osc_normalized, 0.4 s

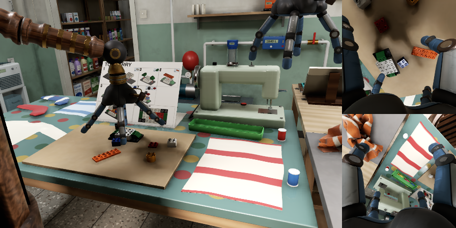R 647 -362 1102, 0 0 -100, 0 100 0, 195, tips 0 -110 179, 109 0 179, 0 109 179, -109 0 179. L 514 171 835, -1 -1 -100, -79 -61 2, 152, tips 0 88 179, 143 0 160, 0 -83 179, -143 0 160. Camera -168 -441 1225, 81 48 -35, 49 -87 -5

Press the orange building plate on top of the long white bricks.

[0.001, 0.000, 0.000, 0.000, 0.000, 0.000, -1.00, 0.000, 0.000, 0.000, 0.000, 0.000, 0.000, 0.000, 0.000, 0.000, 0.000, 0.000, 0.000, -0.239, 0.008, -0.032, 0.009, 0.000, 0.425, -0.26, 0.000, -0.062, 0.000, 0.000, 0.000, 0.000, 0.000, 0.085, 0.000, 0.000, 0.000, 0.000]
